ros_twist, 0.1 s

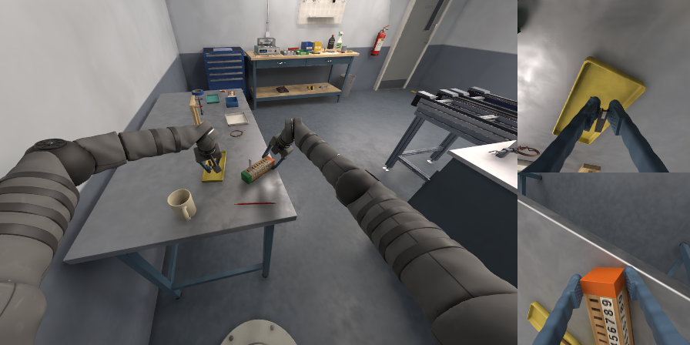R 785 -42 32, 32 32 -89, -62 -64 -45, 58. L 701 232 52, 36 15 -92, -39 92 0, 12. Camera 103 1 583, 73 1 -68, 2 -100 0

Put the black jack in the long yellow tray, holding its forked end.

right_twist: {linear: {x: 0.000, y: 0.000, z: 0.000}, angular: {x: 0.00, y: 0.00, z: 0.00}}
right_gripper: {position: 0.054}
left_twist: {linear: {x: -0.001, y: 0.009, z: -0.068}, angular: {x: 0.00, y: 0.00, z: 0.00}}
left_gripper: {position: 0.000}
